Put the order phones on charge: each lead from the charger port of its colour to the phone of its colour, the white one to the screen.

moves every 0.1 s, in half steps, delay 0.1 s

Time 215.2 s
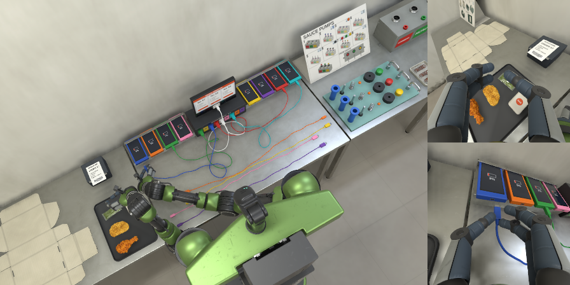C564 R367943429482548586583460540008t500486646i512517646m488506642e477920372 L342903376415552503521528594017t500517645i512484646m488484647e419944333

R494516513
R499504504
hold
hold
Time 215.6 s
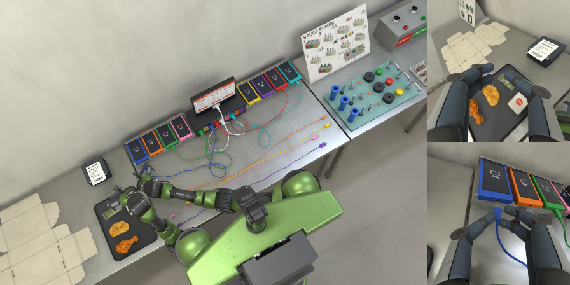C564 R365948432482548586583461540008t500486646i512517646m488506642e475917374 L342903376415552503521528594017t500517645i512484646m488484647e419944333

hold
R502496509497494503500
R500496516496490507500
R498496520496492507500
R498496514
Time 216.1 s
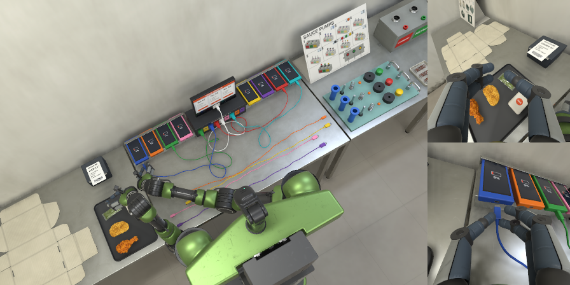C564 R365947433478549584582463543008t500486646i512517646m488506642e476918375 L342903376415552503521528594017t500517645i512484646m488484647e419944333

R498496508
hold
R502498507
R504498507
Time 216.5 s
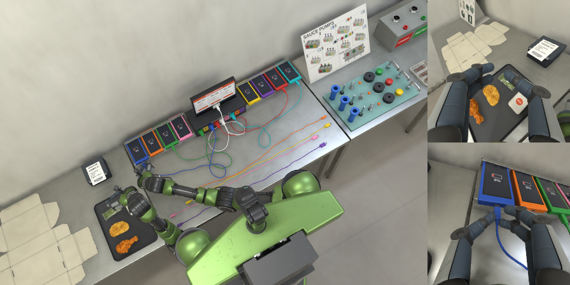C564 R364947435476550583582464545008t500486646i512517646m488506642e476918376 L342903376415552503521528594017t500517645i512484646m488484647e419944333

R504498509
R501498511
R501498511
hold
